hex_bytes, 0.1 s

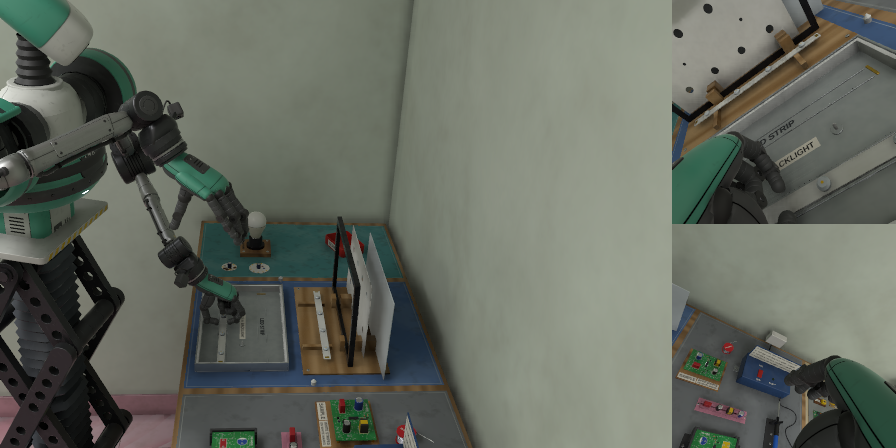R -177 544 1087, 0 100 0, 99 0 -17, 96, tips 15 -12 123, 21 106 124, 4 106 125, -13 107 122, -28 104 102. L -207 1008 1489, 6 100 -6, -99 5 -14, 9, tips 18 -30 106, 18 -63 108, 6 -44 67, -10 -42 59, -22 -41 54. Base. Camera 1015, 3 43 90, 100 -7 0

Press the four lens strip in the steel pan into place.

8008008008008008000008008008008008008008008008008008008008008008007FF7FE7F8800800800EBA80080080080080080080080D81A80080080080080D81A800800800
